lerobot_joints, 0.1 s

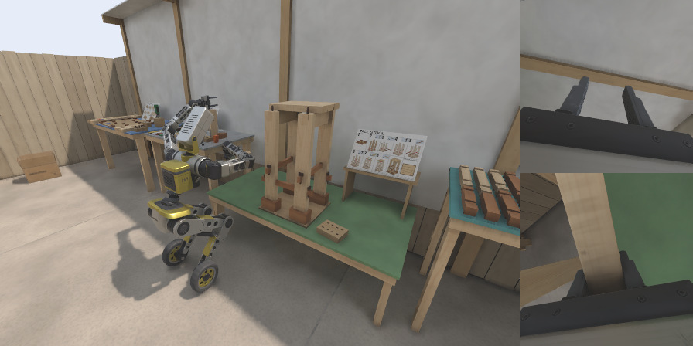R joints 84 3 -77 86 -120 82 93, 495 112 249, 42 27 -87, -13 -93 -35, 38. L joints 138 57 -94 78 -100 41 -66, 575 340 735, 99 -15 6, -5 2 100, 52. Torso joints 96. Base. Camera -691 -1182 870, 71 59 -38, 63 -77 -1
{"right_j1.pos": 83.7, "right_j2.pos": 3.3, "right_j3.pos": -76.9, "right_j4.pos": 86.4, "right_j5.pos": -119.5, "right_j6.pos": 82.3, "right_j7.pos": 92.6, "right_grip.pos": 34, "left_j1.pos": 138.1, "left_j2.pos": 56.6, "left_j3.pos": -94.1, "left_j4.pos": 78.4, "left_j5.pos": -99.6, "left_j6.pos": 41.0, "left_j7.pos": -65.7, "left_grip.pos": 47, "t1.pos": 96.3, "forward.pos": 0.0, "left.pos": 0.0, "turn_left.pos": 0.0}

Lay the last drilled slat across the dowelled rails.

{"right_j1.pos": 86.6, "right_j2.pos": 5.2, "right_j3.pos": -73.0, "right_j4.pos": 91.6, "right_j5.pos": -120.9, "right_j6.pos": 83.6, "right_j7.pos": 99.0, "right_grip.pos": 25, "left_j1.pos": 138.1, "left_j2.pos": 56.6, "left_j3.pos": -94.1, "left_j4.pos": 78.5, "left_j5.pos": -99.7, "left_j6.pos": 41.1, "left_j7.pos": -65.6, "left_grip.pos": 47, "t1.pos": 96.5, "forward.pos": 0.0, "left.pos": 0.0, "turn_left.pos": 0.0}
